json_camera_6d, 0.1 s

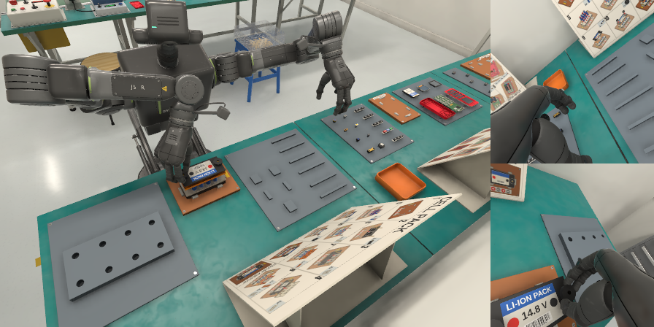R -168 28 707, -5 66 75, -33 70 -63, 17, tips 15 30 124, 23 63 125, 7 61 125, -10 42 56, -22 42 51. L 267 -193 842, -5 66 75, -51 -66 55, 74, tips 15 -2 124, 24 -91 126, 7 -91 125, -10 -40 66, -21 -39 59. Base. Camera 639, 5 -66 -75
{"right": {"position": [-0.168, 0.028, 0.707], "rotation": [0.942, 0.279, -0.187, -0.333, 0.700, -0.632], "gripper": 0.017, "thumb": [0.015, 0.030, 0.124], "index": [0.023, 0.063, 0.125], "middle": [0.007, 0.061, 0.125], "ring": [-0.010, 0.042, 0.056], "little": [-0.022, 0.042, 0.051]}, "left": {"position": [0.267, -0.193, 0.842], "rotation": [-0.859, 0.352, -0.372, -0.510, -0.662, 0.550], "gripper": 0.074, "thumb": [0.015, -0.002, 0.124], "index": [0.024, -0.091, 0.126], "middle": [0.007, -0.091, 0.125], "ring": [-0.010, -0.040, 0.066], "little": [-0.021, -0.039, 0.059]}, "base": [0.000, 0.000, 0.000]}

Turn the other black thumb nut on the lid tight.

{"right": {"position": [-0.167, 0.027, 0.706], "rotation": [0.669, 0.579, -0.467, -0.742, 0.481, -0.467], "gripper": 0.002, "thumb": [0.020, 0.047, 0.119], "index": [0.023, 0.054, 0.123], "middle": [0.006, 0.054, 0.122], "ring": [-0.010, 0.042, 0.056], "little": [-0.021, 0.041, 0.051]}, "left": {"position": [0.267, -0.192, 0.842], "rotation": [-0.859, 0.352, -0.371, -0.509, -0.662, 0.550], "gripper": 0.073, "thumb": [0.015, -0.002, 0.124], "index": [0.024, -0.091, 0.126], "middle": [0.006, -0.090, 0.125], "ring": [-0.010, -0.040, 0.066], "little": [-0.021, -0.039, 0.059]}, "base": [0.000, 0.000, 0.000]}
